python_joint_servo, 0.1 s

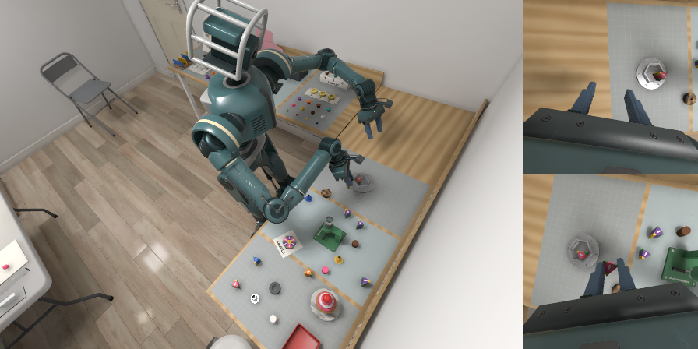R joints 54 17 -66 103 -145 95 57, 484 -14 141, 42 8 -90, 21 -98 1, 23. L joints 55 60 -61 107 -113 68 16, 513 262 160, 40 -20 -89, -46 -89 0, 52. Torso joints 446. Base. Camera 556 -643 1024, -38 47 -79, 88 46 -15
right.servo_j([0.938, 0.299, -1.148, 1.805, -2.532, 1.654, 0.994])
right.gripper.move(0.023)
left.servo_j([0.967, 1.055, -1.056, 1.869, -1.974, 1.181, 0.277])
left.gripper.move(0.052)
torso.move(0.446)
base.move(0.000, 0.000, 0.000)

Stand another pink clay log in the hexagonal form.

right.servo_j([0.996, 0.157, -1.170, 1.586, -2.536, 1.582, 0.933])
right.gripper.move(0.018)
left.servo_j([0.966, 1.055, -1.056, 1.869, -1.973, 1.180, 0.276])
